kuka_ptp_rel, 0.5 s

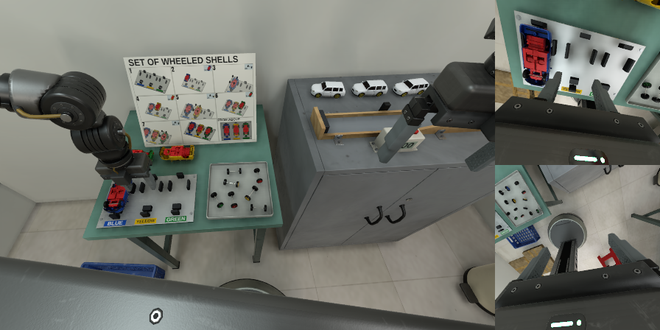R joints 153 35 -113 137 -62 46 -167, 333 -222 383, 0 0 -100, 0 -100 0, 110. L joints 104 54 -122 130 -69 -6 -7, 389 348 87, -1 0 -100, 19 -98 0, 58. Torso joints 710. Camera 123 9 616, 58 7 -81, 12 -99 0

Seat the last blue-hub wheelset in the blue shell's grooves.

R: PTP_REL {A1 -0.17, A2 -0.02, A3 -0.05, A4 0.08, A5 0.07, A6 -0.23, A7 0.07}
L: PTP_REL {A1 -2.64, A2 -18.82, A3 3.59, A4 -10.09, A5 2.20, A6 4.00, A7 9.47}
SET_torso({t1 1.1})
